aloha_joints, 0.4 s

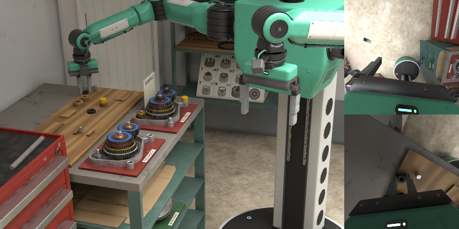R joints 94 114 -104 95 -93 79 -73, 267 -762 25, -1 -1 -100, -81 59 0, 24. L joints 115 34 -101 76 -71 98 -140, 675 236 307, 0 0 -100, 0 -100 0, 110. Torso joints 600. Base. Camera 1765 771 836, -74 -55 -40, -58 81 -3
[2.001, 0.601, -1.767, 1.319, -1.242, 1.710, -2.435, 1.00, 1.635, 1.984, -1.822, 1.653, -1.624, 1.383, -1.266, 0.22, 0.600, 0.000, 0.000, 0.000]

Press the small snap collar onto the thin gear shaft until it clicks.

[2.002, 0.601, -1.766, 1.319, -1.242, 1.710, -2.435, 1.00, 1.640, 1.988, -1.809, 1.657, -1.625, 1.400, -1.265, 0.00, 0.600, 0.000, 0.000, 0.000]
